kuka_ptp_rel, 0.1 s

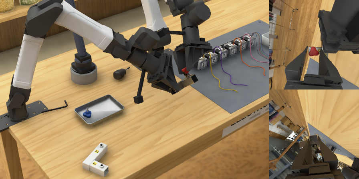R joints 60 19 108 -1 91 -59, 353 133 96, 41 70 -58, -69 -18 -70, 25. L joints 5 -32 141 25 72 97, 346 180 157, 65 -37 -66, -72 -5 -69, 40. Camera 1216 -700 986, -63 49 -60, 60 80 2

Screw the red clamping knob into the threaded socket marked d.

R: PTP_REL {A1 -0.02, A2 0.00, A3 0.00, A4 0.00, A5 0.05, A6 0.00}
R: GRIP(14.6)
L: PTP_REL {A1 -0.08, A2 1.96, A3 -2.67, A4 2.79, A5 -0.09, A6 -4.38}
L: GRIP(25.7)
